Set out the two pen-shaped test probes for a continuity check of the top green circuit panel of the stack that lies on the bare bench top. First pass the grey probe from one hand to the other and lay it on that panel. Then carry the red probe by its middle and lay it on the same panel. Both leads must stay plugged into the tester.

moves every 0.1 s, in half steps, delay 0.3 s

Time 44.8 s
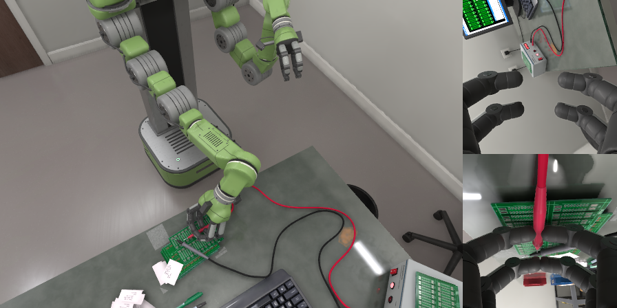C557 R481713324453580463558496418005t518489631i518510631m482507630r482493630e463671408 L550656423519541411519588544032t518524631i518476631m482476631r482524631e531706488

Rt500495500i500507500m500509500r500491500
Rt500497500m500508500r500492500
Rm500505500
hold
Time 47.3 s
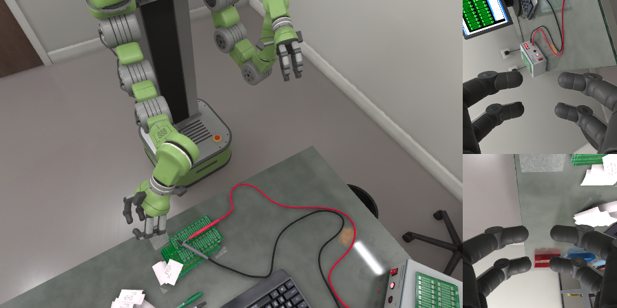C557 R444690319453580463558496418020t518482631i518518631m482517630r482483630e445678404 L550656423519541411519588544032t518524631i518476631m482476631r482524631e530706488

hold
hold
hold
hold
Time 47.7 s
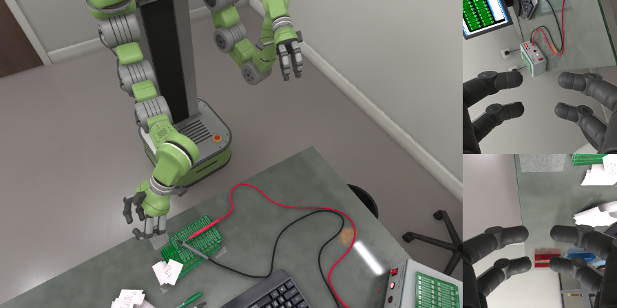C557 R444691319453580463558496418020t518482631i518518631m482517630r482483630e445678404 L550656423519541411519588544032t518524631i518476631m482476631r482524631e530706488

hold
hold
hold
hold
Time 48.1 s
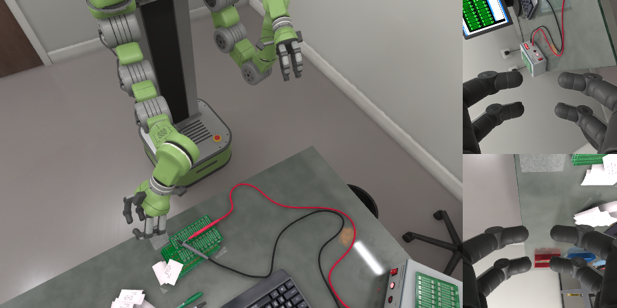C557 R444691319453580463558496418020t518482631i518518631m482517630r482483630e445678404 L550656423519541411519588544032t518524631i518476631m482476631r482524631e530706488

done
